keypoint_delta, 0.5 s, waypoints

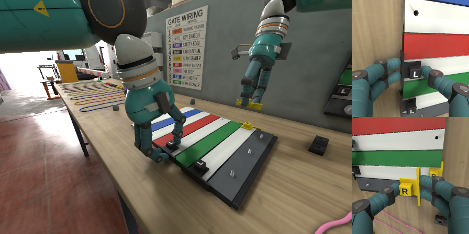R 186 92 314, -20 96 -18, 69 27 67, 24, tips 0 -21 146, 12 20 146, -12 21 146. L -16 171 229, 24 96 17, 71 -29 65, 30, tips 0 24 146, 12 -23 146, -12 -22 147. Base. Head 0 24. Camera 1056, 0 41 91, 100 0 0

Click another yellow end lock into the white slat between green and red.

R500500500510504510490496490t500515495i500488496m500490497 L504497502498502500489502492t500503499i500497500m500496500 E499500
